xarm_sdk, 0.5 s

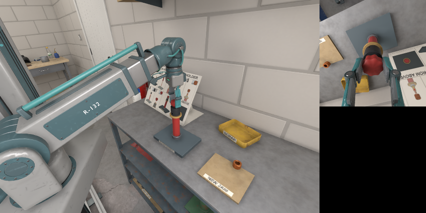R 467 290 1026, 0 0 -100, -36 93 0, 39. Base. Camera 404 -276 1336, -1 87 -50, 100 -4 -9
arm.set_servo_cartesian([467.2, 289.8, 1025.5, -179.9, -0.1, -159.0])
arm.set_gripper_position(345)
base.move(0.0, 0.0, 0.0)

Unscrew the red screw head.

arm.set_servo_cartesian([468.2, 290.0, 1025.6, -179.9, -0.1, -158.9])
arm.set_gripper_position(444)
base.move(-0.1, 0.1, 0.0)
